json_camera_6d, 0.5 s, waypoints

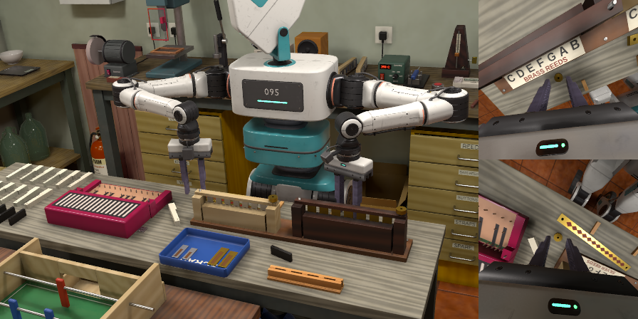R -139 94 1877, 8 91 41, 99 -2 -14, 40. L 310 144 1684, 8 91 41, -73 -23 64, 41. Base. Camera 906, -8 -91 -41
{"right": {"position": [-0.139, 0.094, 1.877], "rotation": [0.115, -0.421, 0.900, 0.990, -0.021, -0.136], "gripper": 0.040}, "left": {"position": [0.310, 0.144, 1.684], "rotation": [-0.678, 0.347, -0.649, -0.732, -0.227, 0.643], "gripper": 0.041}, "base": [0.000, 0.000, 0.000]}

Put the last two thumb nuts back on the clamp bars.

{"right": {"position": [-0.136, 0.134, 1.895], "rotation": [0.115, -0.422, 0.899, 0.990, -0.021, -0.136], "gripper": 0.040}, "left": {"position": [0.313, 0.183, 1.703], "rotation": [-0.678, 0.347, -0.648, -0.731, -0.227, 0.644], "gripper": 0.041}, "base": [0.000, 0.000, 0.000]}
